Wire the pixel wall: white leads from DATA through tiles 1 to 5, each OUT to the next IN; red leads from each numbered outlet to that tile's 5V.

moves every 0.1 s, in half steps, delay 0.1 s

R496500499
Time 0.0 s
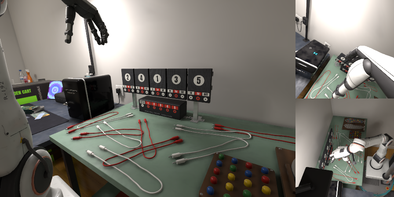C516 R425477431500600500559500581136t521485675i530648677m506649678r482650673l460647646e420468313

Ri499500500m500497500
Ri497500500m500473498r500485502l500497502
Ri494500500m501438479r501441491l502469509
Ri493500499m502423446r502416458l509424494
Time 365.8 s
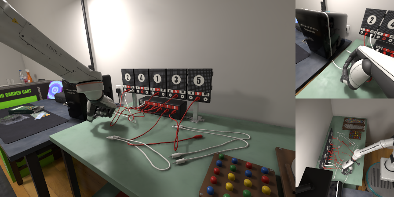C516 R424573416456588517535499594000t524558653i526578658m509562597r486559586l469557578e402461298

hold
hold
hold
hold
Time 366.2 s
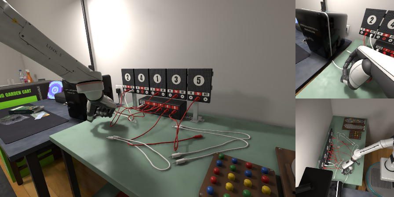C516 R424573416456588517535499594000t524558653i526578658m509562597r486559586l469557578e402461298

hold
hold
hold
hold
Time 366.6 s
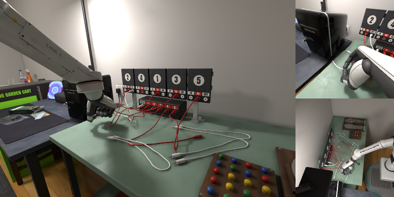C516 R424573416456588517535499594000t524558653i526578658m509562597r486559586l469557578e402461298

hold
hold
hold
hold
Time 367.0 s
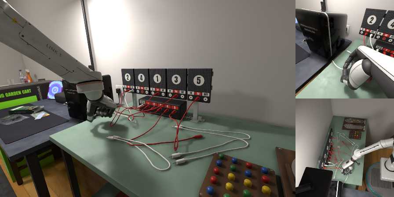C516 R424573416456588517535499594000t524558653i526578658m509562597r486559586l469557578e402461298

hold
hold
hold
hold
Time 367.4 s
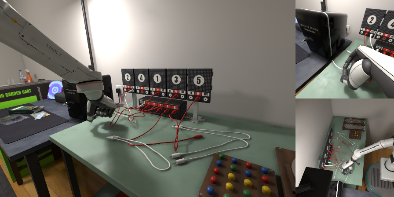C516 R424573416456588517535499594000t524558653i526578658m509562597r486559586l469557578e402461298

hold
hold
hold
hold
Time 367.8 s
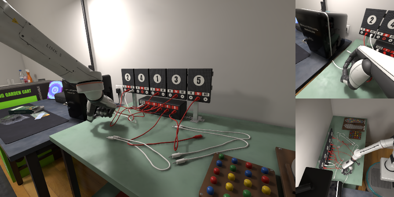C516 R424573416456588517535499594000t524558653i526578658m509562597r486559586l469557578e402461298

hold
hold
R493504500
hold
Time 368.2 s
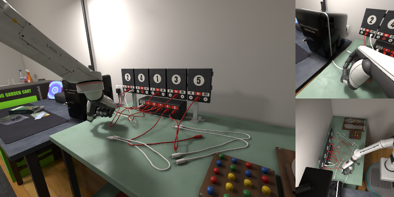C516 R424573416456588517535499594000t524558653i526578658m509562597r486559586l469557578e402461298

R493504500t501500501m500500501r500500501l501500501
R493504500t501499501i501495498m500500502r500500502
Rl501500502
Rm500500502r500499502
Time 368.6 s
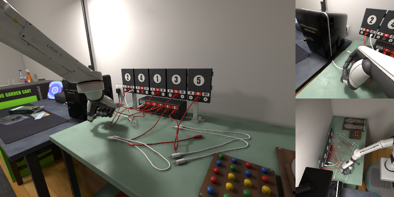C516 R424573416456588517535499594000t524558654i526578658m509562597r486558587l470557578e402461299

Rm500500502l500500502
Rm500500502r500499502
Rm500500502l500499501
hold
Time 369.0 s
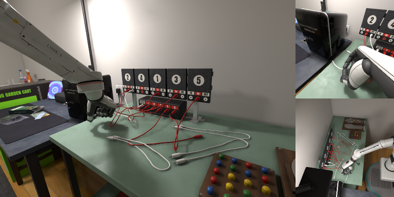C516 R424573416456588517535499594000t524557654i526578658m509562600r486558589l470557581e402461299

Ri500495498l501500501
hold
R495504507t500501499i501493497m500500499r500501499l501500499
R496506517t500502499m500500496r500501497l500501497
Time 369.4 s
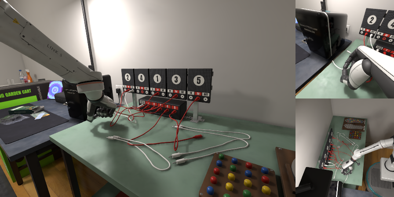C516 R424573416456588517535499594000t524557654i526578658m509562601r486557590l470556582e402461299

R497508528500502500500m500500496r500500496
R500506537m500500496r500501496l500501497
R503506544500502500500m500500497r499501497l500501497
R503506544500504500500t500502500i501496498
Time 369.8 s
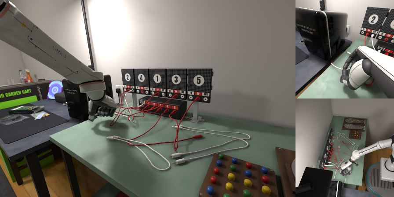C516 R424574420456588517535500594000t525557654i526575658m509562598r486558587l470557579e404462303

R503506544l501500500
R504506542501502498500m499500501r500500501
R503506534501502498500t500502499
R501504526
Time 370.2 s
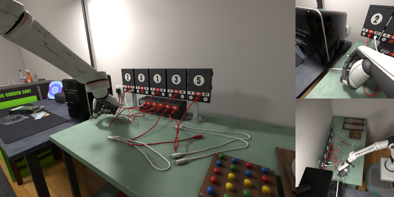C516 R425575431456588517536500593000t525556655i527575658m509562595r486559585l469558577e406465310

R500502514
R498500506
hold
R497500500500502500500
